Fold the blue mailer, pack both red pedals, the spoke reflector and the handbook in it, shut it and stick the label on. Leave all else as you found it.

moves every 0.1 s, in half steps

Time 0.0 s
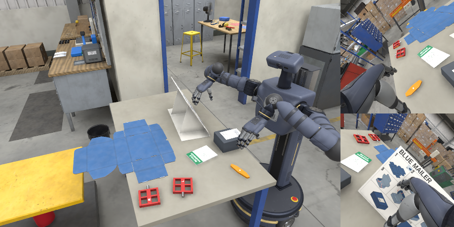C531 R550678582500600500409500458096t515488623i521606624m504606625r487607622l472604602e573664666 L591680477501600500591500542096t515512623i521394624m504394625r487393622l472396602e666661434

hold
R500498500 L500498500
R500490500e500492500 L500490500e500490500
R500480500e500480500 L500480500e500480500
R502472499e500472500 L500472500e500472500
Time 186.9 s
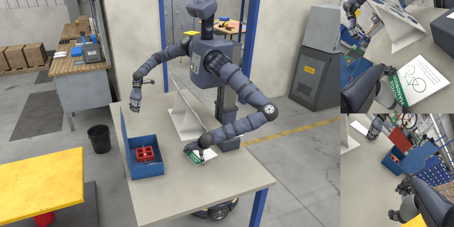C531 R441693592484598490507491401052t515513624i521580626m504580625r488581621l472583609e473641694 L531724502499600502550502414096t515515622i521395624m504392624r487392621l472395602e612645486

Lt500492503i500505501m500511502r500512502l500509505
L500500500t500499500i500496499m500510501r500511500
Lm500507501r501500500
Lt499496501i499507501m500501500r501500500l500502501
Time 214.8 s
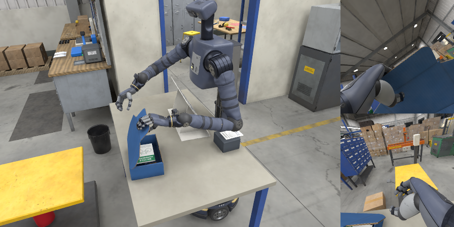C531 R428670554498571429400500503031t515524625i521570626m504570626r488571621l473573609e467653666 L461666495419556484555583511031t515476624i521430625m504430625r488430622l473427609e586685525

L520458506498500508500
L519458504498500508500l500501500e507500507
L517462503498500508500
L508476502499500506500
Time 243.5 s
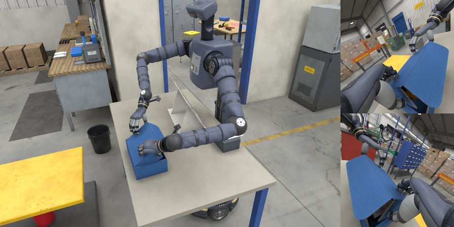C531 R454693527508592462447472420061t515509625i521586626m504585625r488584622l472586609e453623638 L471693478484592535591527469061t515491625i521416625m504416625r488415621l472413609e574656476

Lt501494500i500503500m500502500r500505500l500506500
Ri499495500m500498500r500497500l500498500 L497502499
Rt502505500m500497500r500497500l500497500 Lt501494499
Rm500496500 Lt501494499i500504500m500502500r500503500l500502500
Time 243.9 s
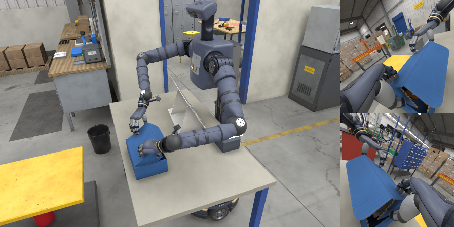C531 R454693527508592462448472420055t515514624i521585626m504583625r488579622l472581609e453623638 L471693478484592535591527469057t515489625i521417625m504418625r488420621l473419609e574656476

Li500504500m500502500r500503500l500502500
Lt501494500i500505500m500503500r500504500l500503500
Rt501503500 Lt501494500i500506500m500503500l500503500
Rt501501500i500498500m500498500 L502498499t501496500i500504500
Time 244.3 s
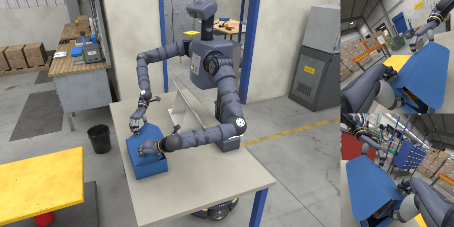C531 R454693527508592462448472420053t515515625i521584626m504582625r488578622l472580609e453623638 L471693478484592535591527469053t514487624i521418626m504420625r488424621l473422609e574656476

Rt501500500 L507478486t500499500i500501500m500500499r500499500l500499500
Rt501499500i500499500 L515456471t500501500i500498500m500498500r500498500
Rm500499500 L516444477497490499500t500502500i500498500r500497500l500497500
Rt501499500 L516442495492480498500i500499500r500495500l500495500
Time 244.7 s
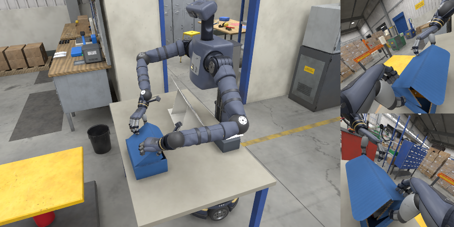C531 R454693527508592462448472420055t515514625i521584626m504582625r488578622l472580609e453623638 L473686474483593534592527472053t514487624i521418626m504419625r488422621l473421609e577652474

L513442513489472498500t501501500e556446483
L514448525487468499500
Ri500499500 L515464538487468499500
L518482550489468498500
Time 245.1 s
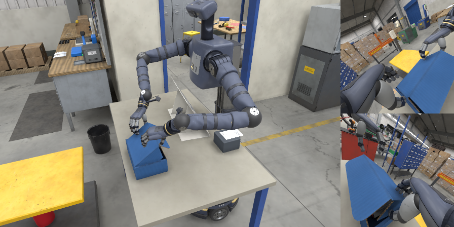C531 R454693527508592462448472420055t515513624i521584626m504583625r488578622l472580609e454623638 L476676478479596520597524491054t515487624i521418626m504419625r488418621l473416609e588640471

L518494557489468498500
Ri500499500m500499500 L518498557487466499500
Rt501499500 L517500556487466499500
L515504552487466499500
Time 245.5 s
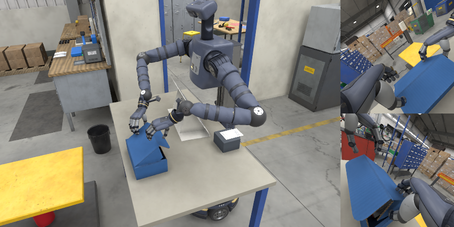C531 R454693527508592462447472420056t515513624i521585626m504583625r488578622l472580609e454623638 L480675489477597506597522512054t515487624i521418626m504419625r488418621l473416609e593644474

L506514546490470499500
L493524540492476498500
L481536534493482500500
L473544525494486499500
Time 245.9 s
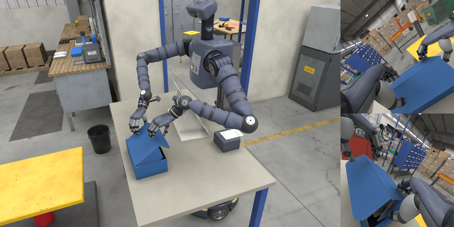C531 R454693527508592462447472420057t515512624i521585626m504583625r488578622l472580609e454623638 L479680498477597495593524529054t515487624i521418626m504419625r488418621l473416609e588658482

L472544511497492499500
L473538499
L476534492
L475528490
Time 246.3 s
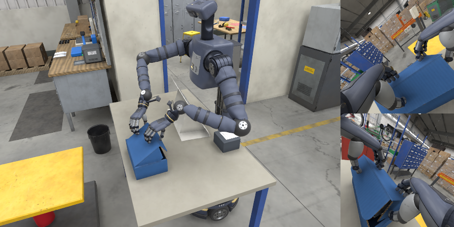C531 R454693527508592462447472420057t514511624i521584626m504582625r488578622l472580609e454623638 L474688499478597493592524532055t515489624i521418626m504419625r488418621l473416609e582665486

Rt501501500 L484518494
hold
Lt501497500
hold
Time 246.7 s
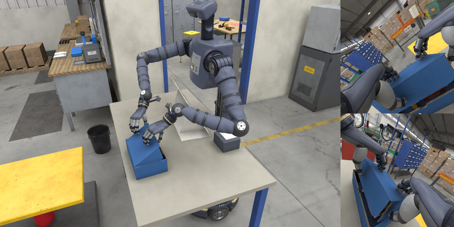C531 R454693527508592462447472420057t514511624i521584626m504582625r488578622l472580609e454623638 L472690498478597493592524532056t515490624i521418626m504419625r488418621l473416609e581666487

R498496501 L499502498t501496500
R495484510 L496506498498500501500
R491472523500502500500t501498500i500501500m500503500r500507500l500507500 L495512496498500504500
R490468533502504499500e491464527 L498516497497500507500t500496500
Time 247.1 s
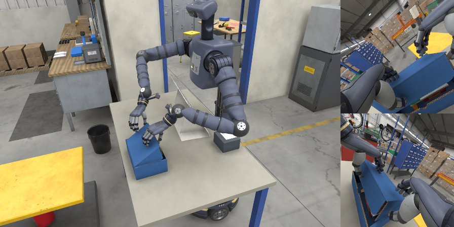C531 R454690530508592462447472420057t515511624i521584626m504582625r488580622l472582609e453620640 L471691498476597492592525531056t515489624i521418626m504419625r488418621l473416609e581667488

R492474532503506501500e493468526 L502516499497500507500
Re497486514 Lt500495501
Lm501500500
Lt499495500i500501500
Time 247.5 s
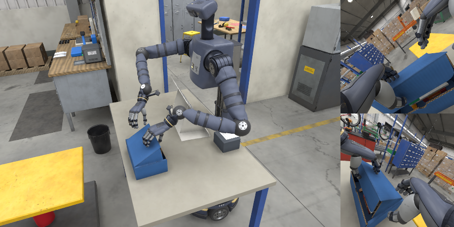C531 R453687534507593463445473421060t515509624i521585626m504585625r488585622l472587609e452616644 L472693498474596491591528531055t516488625i521418626m504418625r488418621l473416609e584667489

L499502498
R498500501 Lm500501500
hold
R500500500
Li500502499
R500500500
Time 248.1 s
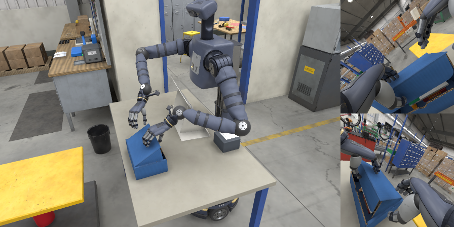C531 R453687534507593463445473421060t515509624i521585626m504585625r488585622l472587609e452616644 L472693498474596491591528531055t516488625i521419625m504418625r488418621l473416609e584667489

R499498503500502500500 L497502499t499496499
R498492511500506500500 L500506500498500504500
R499484534504518502500 L503512501497500509500
R499478558507528503500 L507518503496500512500t498495500
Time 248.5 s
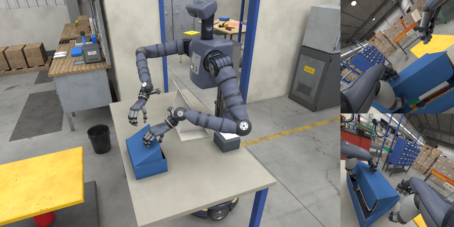C531 R452684539503593464438474426060t515509624i521585626m504585625r488585622l472587609e452616647 L472694498469595489589532531054t515488624i521419625m504418625r488418621l473416609e586668491

R502478565508534505500e498488537 L509520503498500511500i500501501m499502500
R499478565508534505500e498480530 L513518506497500507500
R498478563509534503500e499484524 L522514507
R498480556508530502500e500488519 L530512509502500496500
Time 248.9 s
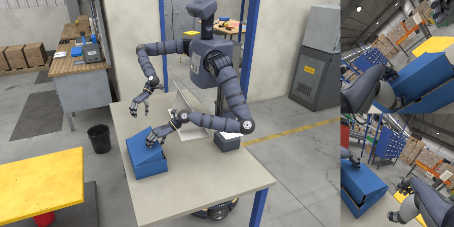C531 R452680553492595470422475442060t515509624i521585626m504585625r488585622l472587609e451613654 L475697499465593488588537530055t514487624i521417626m503416626r488418621l473416609e591669495

R502488532506518501500 L531512511503500491500t500497500m500505499
L527518509506500487500t501499500m501505499
R500500500 L519524507505500485500t501503500i500503500
L512526504505500485500
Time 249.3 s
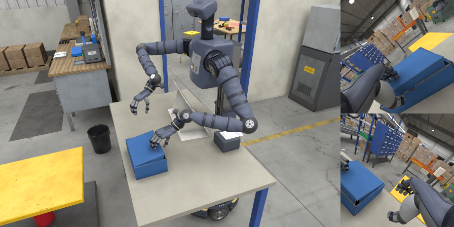C531 R452679556490596472419476446060t515509624i521585626m504585625r488585622l472587609e451612655 L480700501472596490590529531051t514485624i521419626m504418625r488418621l473416609e594667494

L507524503506500487500t501503500m500504500
L504522502506500487500
L503520501i500499499
L500518500i500498500
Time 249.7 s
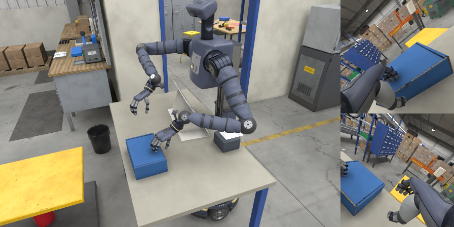C531 R452679556490596472420476446060t515509624i521585626m504585625r488585622l472587609e451612655 L481705501480598493593521532052t515487624i521420625m504420625r488418621l473416609e592667493

L500512500i500498500
Lm500501500
Lm500500501
hold
hold
Lm501500501
R499500498 Lm501499501
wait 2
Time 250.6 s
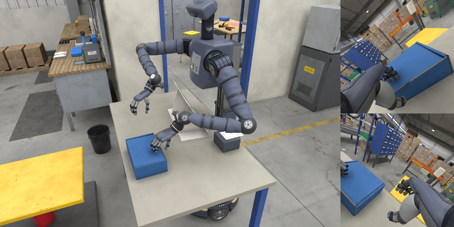C531 R452679556490596472420476446060t515509624i521585626m504585625r488585622l472587609e451612655 L481705501480598493592522532053t515487624i521419626m504420625r488418621l473416609e592667493

R497460499 L500486500m500498501
R497420499e499444510 L500464500e499496491
R498402501e500428512 L497448499e489484476
R501402502e505430511 L501450502
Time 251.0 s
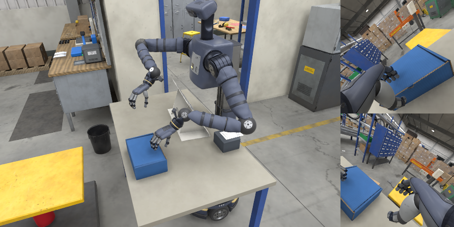C531 R451665556490596472420476446060t515509624i521585626m504585625r488585622l472587609e451603657 L481699501481598493592521532054t515487624i521419626m504418626r488418621l473416609e591666491

R500402500e508434512 L500466500
R500410500500498500500e511438510
R502444499
hold
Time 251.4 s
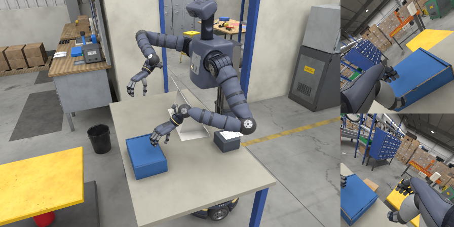C531 R452647556490596472420476445060t515509624i521585626m504585625r488585622l472587609e453591659 L481695501481598493593521532054t515487624i521419626m504418626r488418621l473416609e590664489

R500500500
hold
hold
B495500505
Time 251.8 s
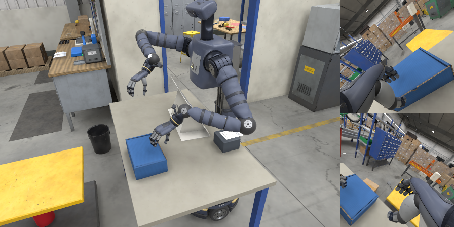C531 R452647556490596472420476445060t515509624i521585626m504585625r488585622l472587609e453590659 L481695501481598493593521532054t515487624i521419626m504418626r488418621l473416609e590664489

B487500513
B477500523
B468499533
R510496501 L510496501 B460498542
